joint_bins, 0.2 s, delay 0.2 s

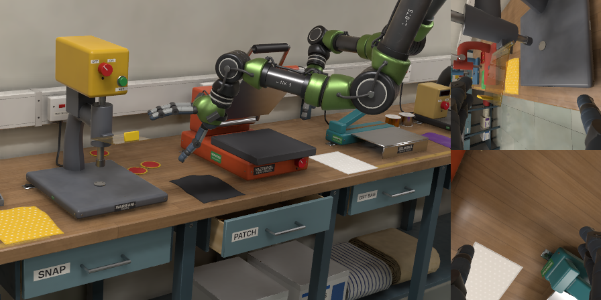R joints 27 26 60 32 -107 52, 560 -398 124, 7 -2 -100, 24 -97 4, 126, tips 0 -75 146, 12 74 147, -12 74 147. L joints 8 8 89 -1 -80 37, 637 354 189, 65 50 -57, -33 -49 -81, 126, tips 0 74 146, 12 -74 147, -12 -74 147. Torso joints 813. Camera -278 1887 733, 42 -85 -30, -88 -46 8

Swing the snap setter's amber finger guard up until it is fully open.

128 128 128 128 128 128 255 128 128 128 128 128 128 128 128 128 128 128 129 128 128 128 255 128 128 128 128 128 128 128 128 128 128
